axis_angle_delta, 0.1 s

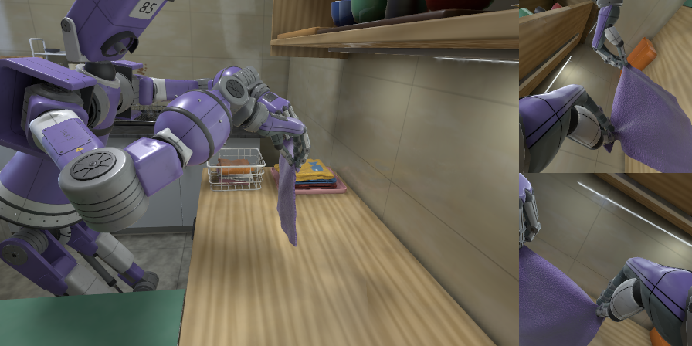R 577 -156 287, 33 13 -94, 94 10 34, 0, tips 16 38 125, 22 52 126, 5 52 126, -13 47 121. L 586 42 291, 50 -7 -86, -39 87 -29, 0, tips 16 -39 125, 22 -53 126, 5 -53 126, -13 -47 122. Base. Camera 451 -825 528, 6 92 -38, 100 -5 4

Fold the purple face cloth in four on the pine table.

right position: 0.0 0.0 0.0; thumb: 0.5 4.4 -2.6; index: -0.3 -2.7 -1.4; middle: 0.0 -1.3 -0.7; ring: 0.0 0.0 0.0
left position: 0.0 0.0 0.0; thumb: 0.6 -4.2 -2.5; index: -0.3 2.8 -1.4; middle: 0.0 1.3 -0.8; ring: 0.0 0.0 0.0
base: 0.0 0.0 0.0
